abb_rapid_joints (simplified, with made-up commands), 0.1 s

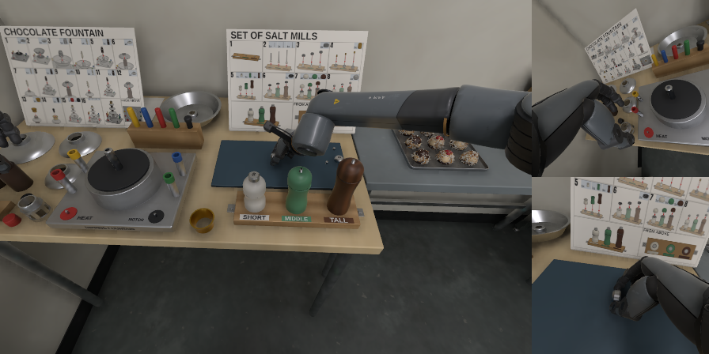R joints 86 48 -96 82 -118 38 -80, 657 -30 886, 8 43 -90, 95 -30 -6, 11, tips 17 26 124, 25 63 125, 6 43 75, -13 40 67. L joints 55 134 -57 117 -82 53 -141, 443 445 1106, 0 1 -100, -89 -46 0, 56, tips 17 -10 124, 27 -83 125, 6 -83 124, -13 -40 66. Torso joints 643. Base. Head 0 49. Camera 128 0 1396, 66 0 -75, 0 -100 0
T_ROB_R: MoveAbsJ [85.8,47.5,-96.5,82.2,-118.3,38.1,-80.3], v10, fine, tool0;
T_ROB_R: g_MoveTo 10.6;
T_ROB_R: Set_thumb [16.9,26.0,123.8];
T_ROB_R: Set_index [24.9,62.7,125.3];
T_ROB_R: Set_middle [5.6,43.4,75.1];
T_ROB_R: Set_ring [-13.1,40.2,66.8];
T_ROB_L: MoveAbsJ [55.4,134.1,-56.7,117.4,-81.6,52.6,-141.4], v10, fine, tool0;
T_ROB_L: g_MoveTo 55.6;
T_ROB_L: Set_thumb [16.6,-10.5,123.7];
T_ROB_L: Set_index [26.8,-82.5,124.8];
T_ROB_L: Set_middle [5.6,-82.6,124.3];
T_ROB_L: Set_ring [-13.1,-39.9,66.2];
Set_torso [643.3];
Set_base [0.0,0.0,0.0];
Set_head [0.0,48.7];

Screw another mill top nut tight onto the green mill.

T_ROB_R: MoveAbsJ [85.8,47.4,-96.5,82.1,-118.5,38.0,-80.3], v10, fine, tool0;
T_ROB_R: g_MoveTo 0.0;
T_ROB_R: Set_thumb [17.9,37.5,121.1];
T_ROB_R: Set_index [24.4,52.4,121.6];
T_ROB_R: Set_middle [5.6,43.4,72.6];
T_ROB_R: Set_ring [-13.1,40.2,64.4];
T_ROB_L: MoveAbsJ [55.3,134.0,-56.7,117.3,-81.6,52.7,-141.4], v10, fine, tool0;
T_ROB_L: g_MoveTo 55.8;
T_ROB_L: Set_thumb [16.6,-10.1,123.7];
T_ROB_L: Set_index [27.2,-82.0,124.7];
T_ROB_L: Set_middle [5.6,-83.3,124.4];
T_ROB_L: Set_ring [-13.3,-40.3,65.7];
Set_base [0.0,0.1,0.0];
